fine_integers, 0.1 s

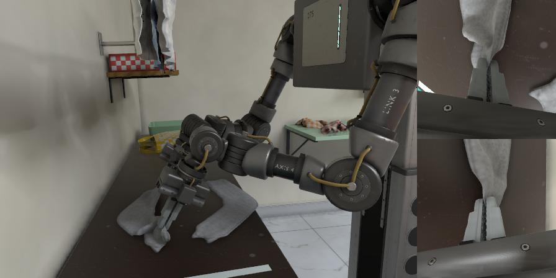R 580 -153 839, 57 -2 -82, 82 -6 57, 3. L 576 119 840, 50 -1 -87, -86 -15 -49, 3. Base. Camera 562 751 1162, -15 -97 -20, -99 16 -4
58048,-15308,83925,19353,18128,5840,328,57620,11898,83989,-20865,17971,-5735,331,0,0,0

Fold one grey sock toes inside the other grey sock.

58060,-15311,84308,19344,18127,5839,425,57632,11895,84374,-20865,17972,-5737,362,2,0,-5
